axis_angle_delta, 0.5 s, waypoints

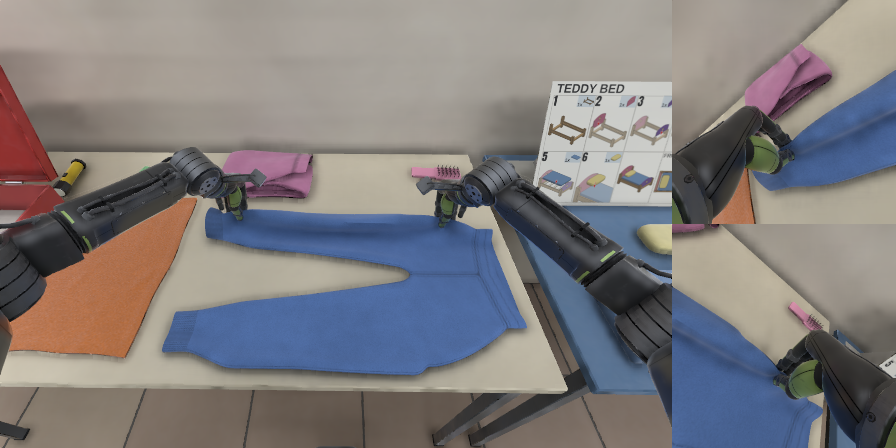R 620 -244 55, -3 0 -100, 100 -2 -3, 1, tips 15 34 124, 22 50 126, 4 49 127, -12 47 121, -28 49 110. L 637 227 58, -4 0 -100, -100 2 4, 2, tips 15 -35 125, 21 -52 126, 7 -52 126, -13 -48 122, -28 -49 109. Base. Head 0 48. Camera 103 0 612, 67 0 -74, 0 -100 0

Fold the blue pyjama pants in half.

right position: -3.4 0.0 3.9; rotation: -0.01 -1.00 0.01 4.5; gripper: 0.0; thumb: 0.6 4.6 -2.6; index: -0.4 -2.7 -1.5; middle: 0.1 -1.5 -0.9; ring: 0.0 0.1 0.0; little: 0.0 0.0 0.0
left position: -3.5 0.2 4.1; rotation: -0.07 -1.00 0.00 4.8; gripper: 0.0; thumb: 0.6 -4.4 -2.5; index: -0.3 2.6 -1.4; middle: -0.2 1.4 -0.7; ring: 0.0 0.0 0.0
